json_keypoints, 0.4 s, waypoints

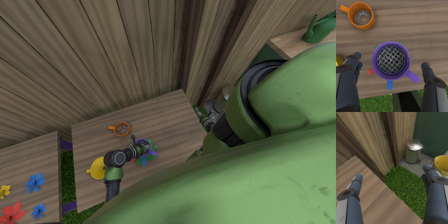R 316 -484 125, 55 -59 -60, -78 -62 -10, 126, tips 0 -75 146, 12 74 147, -12 74 147. L 306 44 193, 35 -13 -93, -33 -94 0, 126, tips 0 75 146, 12 -74 147, -12 -74 147. Base. Camera 85 -30 987, 39 -22 -90, -49 -87 0
{"right": {"points": [250.7, -412.8, 196.5, 372.9, -438.1, 132.1, 259.5, -529.0, 118.0], "thumb": [0.0, -74.8, 145.6], "index": [11.5, 73.6, 146.7], "middle": [-11.5, 73.6, 146.7]}, "left": {"points": [264.3, 58.8, 304.3, 281.6, -25.2, 193.0, 330.0, 112.6, 192.5], "thumb": [0.0, 75.2, 145.6], "index": [11.5, -73.8, 146.8], "middle": [-11.5, -73.8, 146.6]}, "base": [0.0, 0.0, 0.000]}

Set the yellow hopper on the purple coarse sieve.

{"right": {"points": [250.6, -412.8, 196.5, 372.9, -438.0, 132.2, 259.4, -528.9, 118.1]}, "left": {"points": [266.0, 64.2, 310.6, 282.0, -19.6, 199.0, 331.7, 117.8, 198.5], "thumb": [0.0, 73.2, 145.7], "index": [11.5, -71.7, 146.9], "middle": [-11.5, -71.7, 146.6]}}
